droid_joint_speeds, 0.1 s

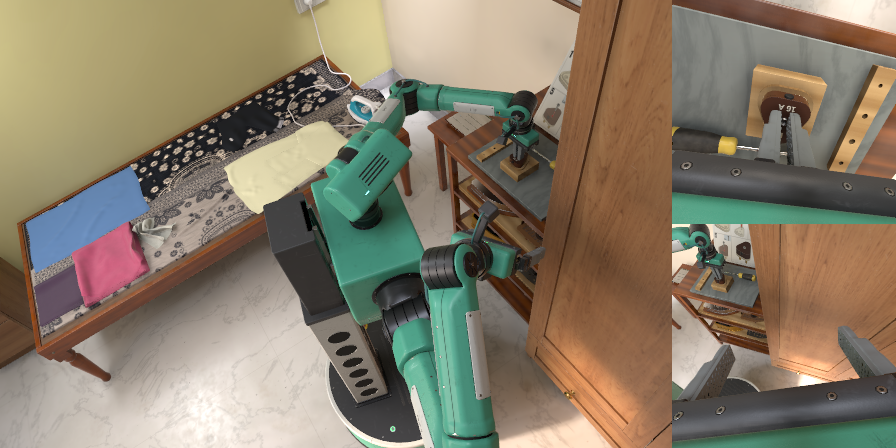R joints 12 106 64 134 -50 79 27, 284 -245 549, 68 39 -62, 61 -78 17, 110. L joints 70 53 -70 99 -102 95 -119, 600 320 91, 1 1 -100, -30 95 1, 7. Torso joints 556. Base. Camera 25 -734 1391, -4 62 -78, 95 -23 -23

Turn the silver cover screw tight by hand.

[0.00, 0.00, 0.00, 0.00, 0.00, 0.00, 0.00, 0.00, 0.07, 0.01, -0.09, -0.02, 0.07, -0.04, -1.97, 1.00, 0.000, 0.000, 0.000, 0.00]
